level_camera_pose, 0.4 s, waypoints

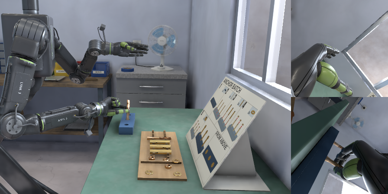R -81 360 1272, 98 6 17, -17 3 99, 6, tips 15 36 124, 23 57 125, 7 57 125, -10 43 56, -22 42 51. L -24 86 1422, 87 10 -48, -49 5 -87, 96, tips 15 12 123, 21 -106 124, 4 -106 125, -13 -107 122, -28 -104 102. Base. Camera 441, 0 23 97, 100 -2 0
R480590568598506517483503599006t500500500i500500500m500500500r500500500l500500500 L494522606587510452451505413096t500500500i500500500m500500500r500500500l500500500 B500500500

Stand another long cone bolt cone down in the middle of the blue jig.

R480593568598506517483503599000t501520493i498490496m499491496r500499500l501500500
